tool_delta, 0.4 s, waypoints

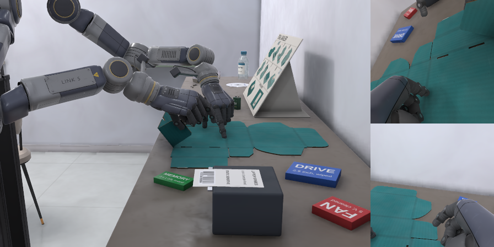R 25 259 975, 40 82 42, 90 -28 -33, 50, tips 15 2 124, 15 91 125, 6 43 74, -10 40 66, -22 39 59. L 82 329 1148, 0 100 0, -43 0 90, 73, tips 15 13 122, 15 -106 124, 6 -43 74, -10 -40 66, -22 -39 60. Base. Camera 342, 0 26 97, 100 1 0

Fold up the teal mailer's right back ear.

R499505505502499495489t501507494i501488483m500500500r500500500l500500499 L502503515497501500485t503495501i501515504m500500500r500500500l501501501 B500500500
